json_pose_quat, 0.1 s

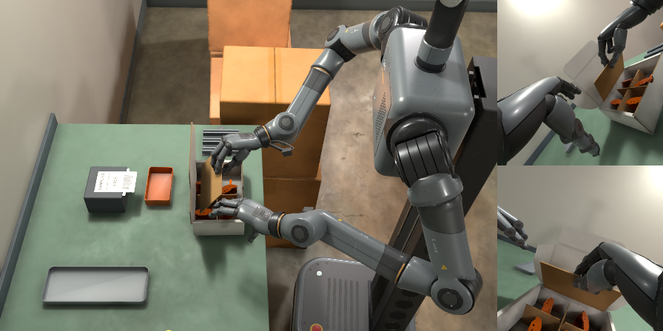R 514 23 158, 48 51 -72, 78 13 61, 0, tips 17 40 124, 24 55 125, 6 55 125, -14 43 56. L 447 194 158, 53 -8 -85, -77 38 -51, 96, tips 17 13 122, 29 -107 123, 6 -107 125, -18 -107 121. Base. Camera 346 978 1332, 6 -64 -77, -99 -13 3
{"right": {"position": [0.514, 0.023, 0.158], "rotation": [0.047, 0.545, 0.750, 0.373], "gripper": 0.000, "thumb": [0.017, 0.040, 0.124], "index": [0.024, 0.055, 0.125], "middle": [0.006, 0.055, 0.125], "ring": [-0.014, 0.043, 0.056]}, "left": {"position": [0.447, 0.194, 0.158], "rotation": [0.208, -0.526, 0.805, -0.183], "gripper": 0.096, "thumb": [0.017, 0.013, 0.122], "index": [0.029, -0.107, 0.123], "middle": [0.006, -0.107, 0.125], "ring": [-0.018, -0.107, 0.121]}, "base": [0.000, 0.000, 0.000]}

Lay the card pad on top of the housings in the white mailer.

{"right": {"position": [0.511, 0.023, 0.136], "rotation": [0.076, 0.522, 0.744, 0.410], "thumb": [0.018, 0.052, 0.120], "index": [0.023, 0.047, 0.122], "middle": [0.006, 0.050, 0.122], "ring": [-0.013, 0.043, 0.056]}, "left": {"position": [0.447, 0.193, 0.158], "thumb": [0.017, 0.012, 0.122]}}
